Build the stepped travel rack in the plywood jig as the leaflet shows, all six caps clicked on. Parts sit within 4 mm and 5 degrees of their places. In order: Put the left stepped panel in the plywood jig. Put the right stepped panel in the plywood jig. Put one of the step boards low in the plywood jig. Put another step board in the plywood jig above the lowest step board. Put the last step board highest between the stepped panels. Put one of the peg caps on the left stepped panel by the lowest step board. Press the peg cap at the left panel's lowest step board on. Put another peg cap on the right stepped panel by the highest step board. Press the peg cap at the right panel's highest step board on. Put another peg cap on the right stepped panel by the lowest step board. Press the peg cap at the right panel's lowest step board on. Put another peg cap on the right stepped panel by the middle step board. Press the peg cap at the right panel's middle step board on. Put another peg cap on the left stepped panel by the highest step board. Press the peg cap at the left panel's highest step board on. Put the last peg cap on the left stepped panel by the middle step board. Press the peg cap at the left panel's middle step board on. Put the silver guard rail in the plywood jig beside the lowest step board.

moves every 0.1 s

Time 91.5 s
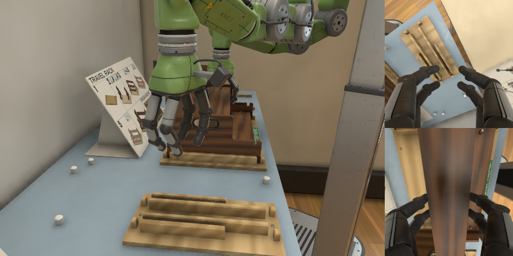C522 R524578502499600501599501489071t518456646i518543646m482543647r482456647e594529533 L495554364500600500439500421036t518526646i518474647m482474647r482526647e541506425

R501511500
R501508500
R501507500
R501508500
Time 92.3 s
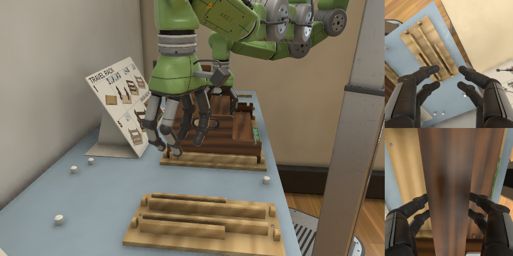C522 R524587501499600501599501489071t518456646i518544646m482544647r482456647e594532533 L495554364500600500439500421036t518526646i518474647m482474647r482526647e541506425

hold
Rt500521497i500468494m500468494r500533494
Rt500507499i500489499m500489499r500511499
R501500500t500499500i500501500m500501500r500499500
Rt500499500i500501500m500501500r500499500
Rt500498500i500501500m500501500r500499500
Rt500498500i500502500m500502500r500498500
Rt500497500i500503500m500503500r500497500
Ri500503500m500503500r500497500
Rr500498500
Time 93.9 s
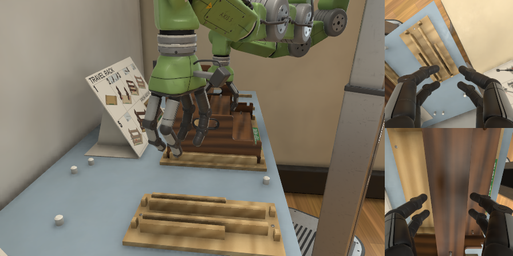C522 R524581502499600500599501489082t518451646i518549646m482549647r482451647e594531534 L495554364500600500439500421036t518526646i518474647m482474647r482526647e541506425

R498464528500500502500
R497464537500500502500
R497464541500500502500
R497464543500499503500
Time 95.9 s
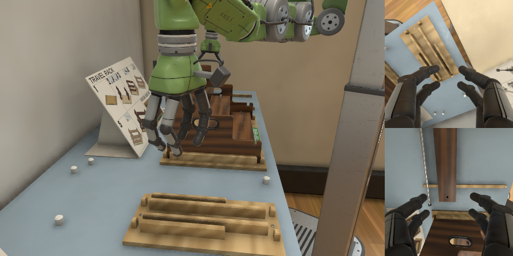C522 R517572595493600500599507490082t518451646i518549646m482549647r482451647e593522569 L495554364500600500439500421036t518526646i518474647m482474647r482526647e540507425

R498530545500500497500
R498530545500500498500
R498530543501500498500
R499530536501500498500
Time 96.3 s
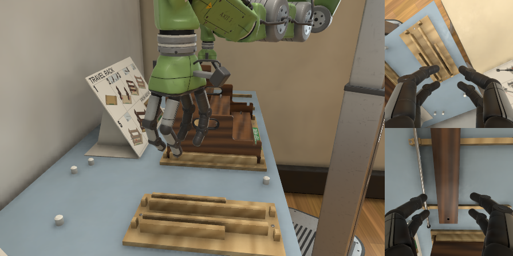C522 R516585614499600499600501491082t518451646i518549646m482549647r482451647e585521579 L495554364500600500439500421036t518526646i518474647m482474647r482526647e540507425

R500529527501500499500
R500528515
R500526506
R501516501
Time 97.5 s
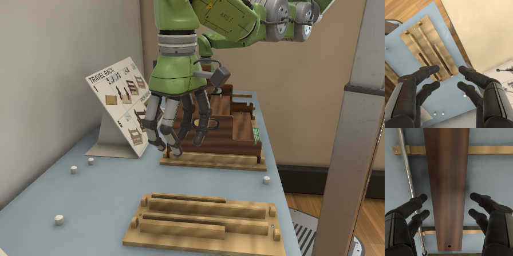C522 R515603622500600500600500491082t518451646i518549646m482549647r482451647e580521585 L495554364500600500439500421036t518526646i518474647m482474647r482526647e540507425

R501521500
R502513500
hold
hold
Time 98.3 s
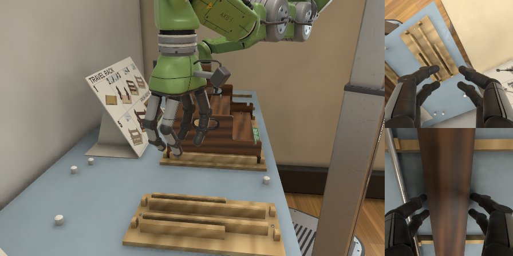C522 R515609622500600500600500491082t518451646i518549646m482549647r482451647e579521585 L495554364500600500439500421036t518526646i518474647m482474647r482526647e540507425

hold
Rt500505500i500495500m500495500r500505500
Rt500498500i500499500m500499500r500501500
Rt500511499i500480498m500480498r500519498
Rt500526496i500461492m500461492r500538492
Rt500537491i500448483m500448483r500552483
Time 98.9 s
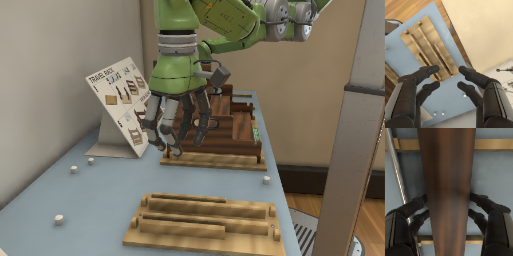C522 R515609622500600500600500491073t518455646i518544646m482543646r482455646e579521585 L495554364500600500439500421036t518526646i518474647m482474647r482526647e540507425

Ri500450483m500450483
Rt500535492i500452484m500452484
Rt500532493i500454485m500454485r500548485
Rt500530494i500456487m500456487r500546487
Rt500529494i500458488m500458488r500544488
Rt500528495i500459489m500459489r500543489
Rr500542489
hold
R501498500
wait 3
R501484500
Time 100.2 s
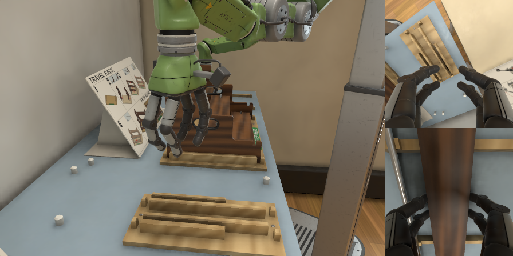C522 R515609622500600500600500491072t518456646i518543646m482543646r482456646e578521585 L495554364500600500439500421036t518526646i518474647m482474647r482526647e540507425

R501469499
R500457496
R500453493
R499448491
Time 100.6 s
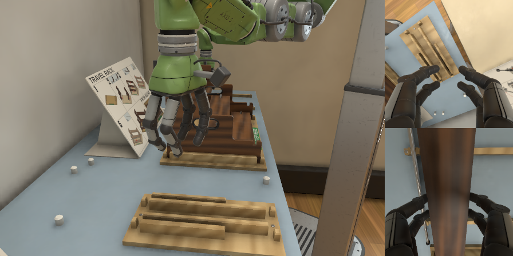C522 R515591620499600500600501491071t518456646i518543646m482543646r482456646e582521583 L495554364500600500439500421036t518526646i518474647m482474647r482526647e540507425

R498446490
R497444489
R497444489500501499500
R498443489
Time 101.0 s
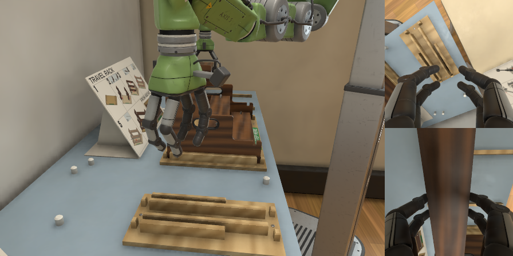C522 R513569615500600501599501490071t518456646i518543646m482543646r482456646e582514580 L495554364500600500439500421036t518526646i518474647m482474647r482526647e540507425

R498444487499501500500
R497448481
R497455473
R495470461
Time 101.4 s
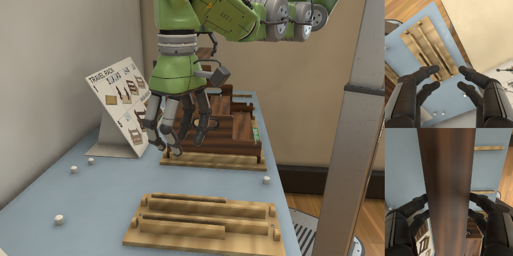C522 R511549606499600500599501489071t518456646i518543646m482543646r482456646e581505577 L495554364500600500439500421036t518526646i518474647m482474647r482526647e540507425

R495486450
R495496445
R495498445
R494498445
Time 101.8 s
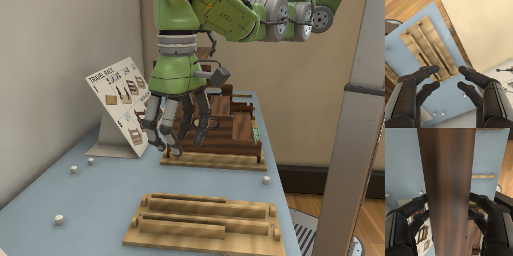C522 R509547583499600500599501489071t518456646i518543646m482543646r482456646e582505567 L495554364500600500439500421036t518526646i518474647m482474647r482526647e540507425

R495498445
R495499445
R495499445
R495499445
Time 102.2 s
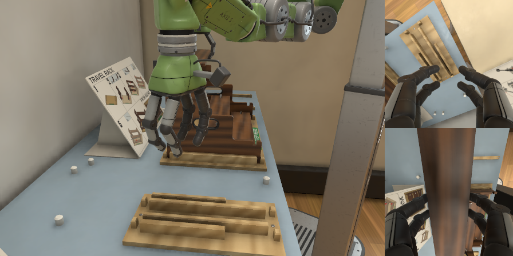C522 R506548560500600501599500489071t518456646i518543646m482543646r482456646e581507557 L495554364500600500439500421036t518526646i518474647m482474647r482526647e541507425

R495498446
R495498448
R495499451
R496499457499500500500
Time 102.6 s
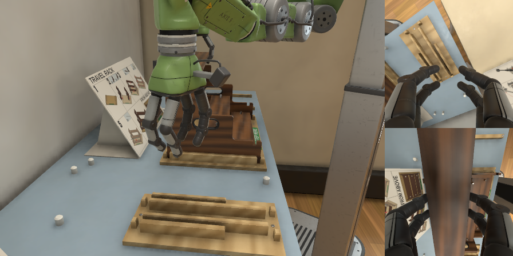C522 R504548538500600500599500489071t518456646i518543646m482543646r482456646e578507547 L495554364500600500439500421036t518526646i518474647m482474647r482526647e541507425

R497499462
R498499466
R498499466498500501500
R497500466
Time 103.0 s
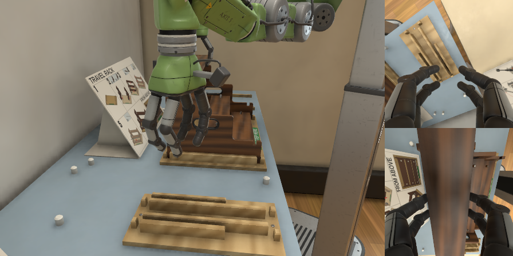C522 R502548523500600499599500489071t518456646i518543646m482543646r482456646e575506540 L495554364500600500439500421036t518526646i518474647m482474647r482526647e541507425

R497500467498500501500
R498500467
R498500467498500501500
R498500469
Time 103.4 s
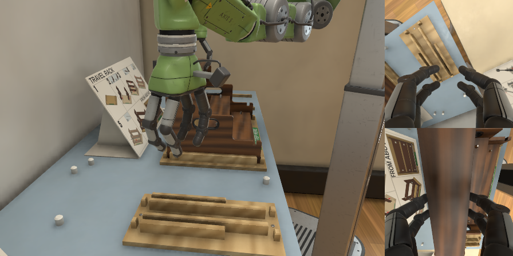C522 R500549509500600497599500489071t518456646i518543646m482543646r482456646e573506534 L495554364500600500439500421036t518526646i518474647m482474647r482526647e541507425

R498499474498500500500
R500499484
R501499495499500501500
hold
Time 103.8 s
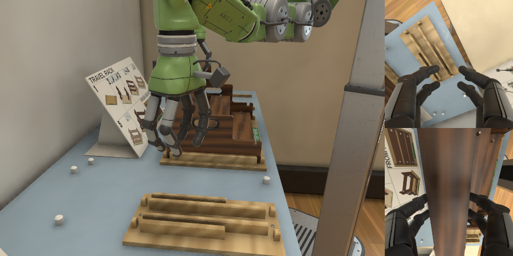C522 R499549503500600496599500489071t518456646i518543646m482543646r482456646e571505530 L495554364500600500439500421036t518526646i518474647m482474647r482526647e541507425

hold
hold
hold
R503504500
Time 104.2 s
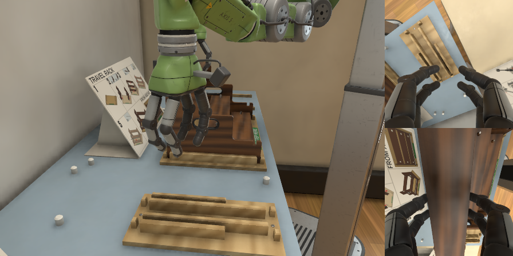C522 R499549503499600495599500489071t518456646i518543646m482543646r482456646e571506530 L495554364500600500439500421036t518526646i518474647m482474647r482526647e541507425

R503510500
R503511502500500499500
R503507504
R502506504502500500500
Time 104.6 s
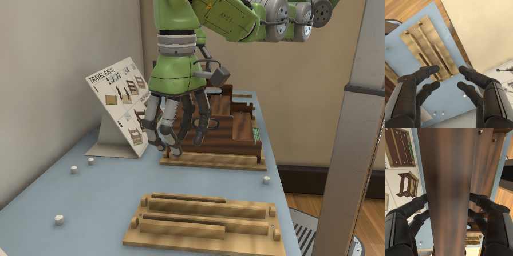C522 R500554504500600496599499489071t518456646i518543646m482543646r482456646e572508531 L495554364500600500439500421036t518526646i518474647m482474647r482526647e541507425

R502507502504500500500
R502508500
R502509499
R502507499501500500500
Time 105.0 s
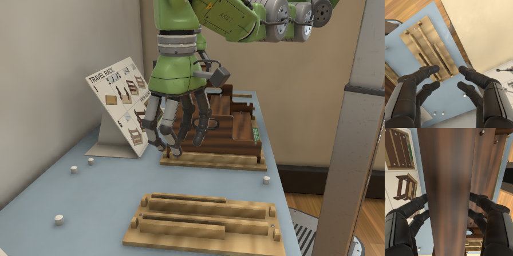C522 R500558504501600499599499489071t518456646i518543646m482543646r482456646e572509530 L495554364500600500439500421036t518526646i518474647m482474647r482526647e541507425

R502501500
hold
hold
hold
hold
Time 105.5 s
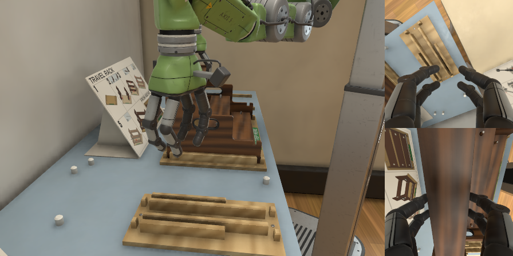C522 R500558504501600500599499489071t518456646i518543646m482543646r482456646e572510530 L495554364500600500439500421036t518526646i518474647m482474647r482526647e541507425

R502505500
R502510500
R502511500
R501508500
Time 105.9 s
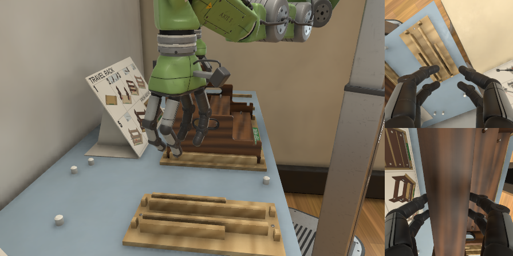C522 R500562504501600500599499489071t518456646i518543646m482543646r482456646e572511530 L495554364500600500439500421036t518526646i518474647m482474647r482526647e541507425

R501507500
R502507500
R502509501
R502511501
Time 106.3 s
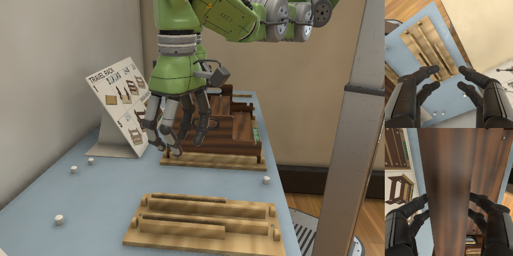C522 R500567504501600500599499489071t518456646i518543646m482543646r482456646e572513530 L495554364500600500439500421036t518526646i518474647m482474647r482526647e541507425

R502507500
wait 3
R502500501t500514499i500479497m500479497r500522497
Rt500499500i500500501m500500501r500500501
Ri500501500m500501500r500499500
Rt500499500i500501500m500501500r500499500
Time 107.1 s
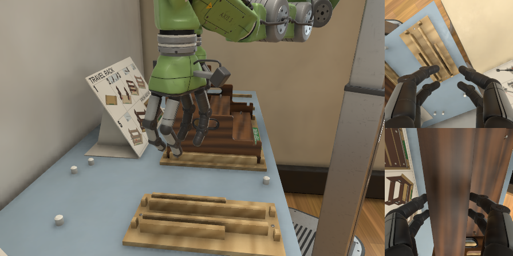C522 R500568504500600500599500489075t518454646i518545647m482545647r482454647e572514530 L495554364500600500439500421036t518526646i518474647m482474647r482526647e541507425

Rt500499500i500501500m500501500r500499500
Rt500498500i500502500m500502500r500498500
Rt500497500i500503500m500503500r500497500
hold
Rt500499500r500499500
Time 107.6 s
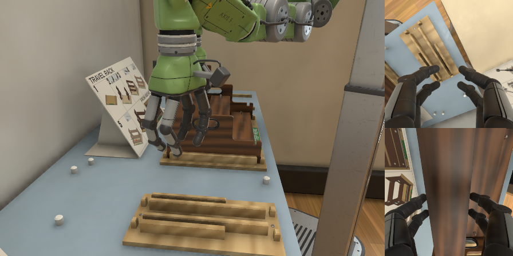C522 R500568504501600500599499489082t518451646i518548647m482548647r482451647e572514530 L495554364500600500439500421036t518526646i518474647m482474647r482526647e541507425

hold
Ri500501500m500501500
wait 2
R503485502
R505472507
R512470520500502502500
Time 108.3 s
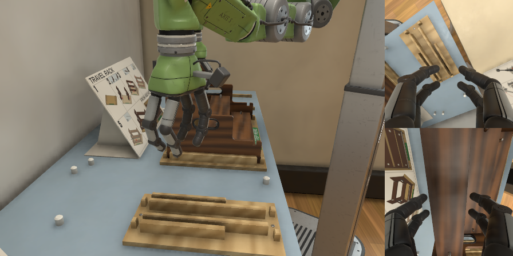C522 R501562505500600500599500489082t518451646i518549647m482549647r482451647e573513531 L495554364500600500439500421036t518526646i518474647m482474647r482526647e541507425

R520476533500504503500
R525481543500505504500
R527483547500506504500
R528485548501506504500
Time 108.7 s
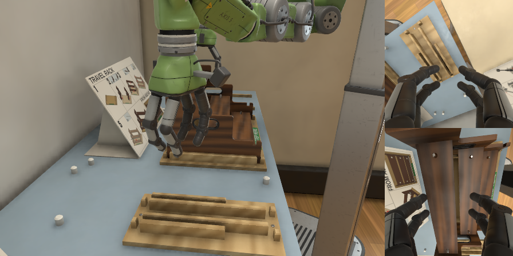C522 R509554521494600499598506482082t518451646i518549647m482549647r482451647e584517540 L495554364500600500439500421036t518526646i518474647m482474647r482526647e541507425

R527485548501506504500
R527485548501505503500
R527486549501506503500
R527487549501506503500
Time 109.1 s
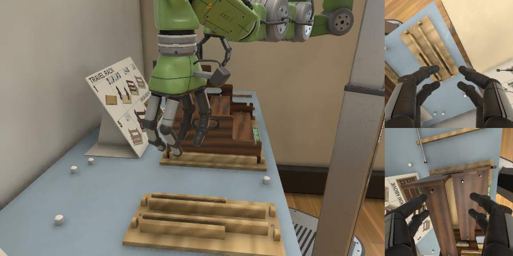C522 R520548542487599500596513474082t518451646i518549647m482549647r482451647e597519549 L495554364500600500439501421036t518526646i518474647m482474647r482526647e540507425

R527488549501506503500
R527490549502507503500
R528491550502507502500
R528493550502507502500
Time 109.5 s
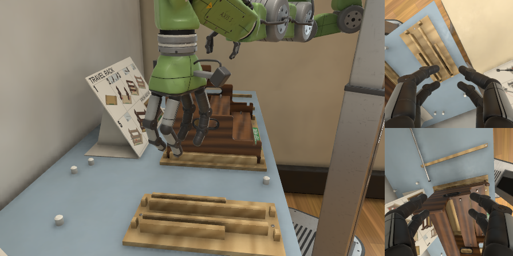C522 R530543562482598503592518466082t518451646i518549647m482549647r482451647e608520555 L495554364500600500439500421036t518526646i518474647m482474647r482526647e540507425

R527494549502507502500
R527496550502508501500
R527497550503508501500e513503508
R527499551503508501500e511505508
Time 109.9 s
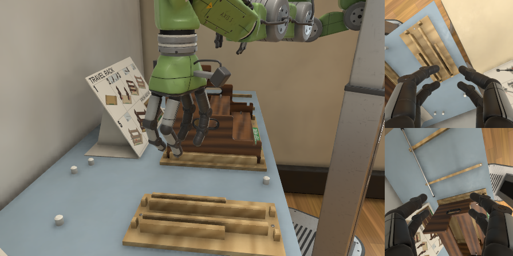C522 R540541583479598507587522456082t518451646i518549647m482549647r482451647e616521559 L495554364500600500439500421036t518526646i518474647m482474647r482526647e540507425

R527500551503509500500e509504508
R527500551503509500500
R527501550502508500500
R528501550502508499500
